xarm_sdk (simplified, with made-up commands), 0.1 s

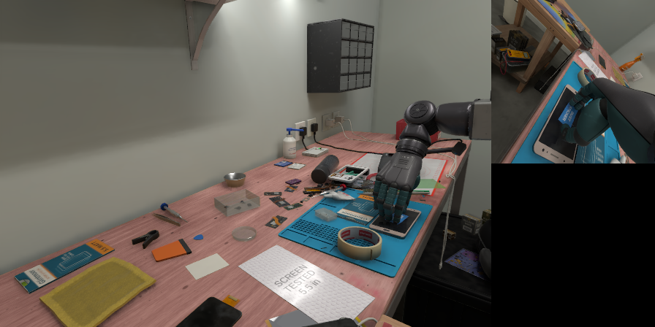R 550 40 775, 7 0 -100, 7 100 1, 40, tips 15 20 121, 20 75 123, 4 75 123, -12 73 120, -27 73 107. Camera 403 728 1098, 63 -72 -29, -76 -65 -5
arm.set_servo_cartesian([550.4, 39.8, 775.3, 179.6, 3.9, 176.1])
arm.set_gripper_position(362)
arm.move_thumb(14.8, 20.4, 120.9)
arm.move_index(20.4, 75.2, 122.7)
arm.move_middle(4.2, 74.8, 122.8)
arm.move_ring(-12.1, 73.4, 119.9)
arm.move_little(-26.8, 73.1, 107.5)

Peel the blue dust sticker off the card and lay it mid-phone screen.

arm.set_servo_cartesian([550.2, 34.2, 772.6, 179.8, 3.9, 176.0])
arm.set_gripper_position(554)
arm.move_thumb(14.8, 4.4, 121.9)
arm.move_index(20.4, 82.2, 122.7)
arm.move_middle(4.2, 77.8, 122.8)
arm.move_ring(-12.1, 76.8, 119.8)
arm.move_little(-26.8, 77.1, 107.5)
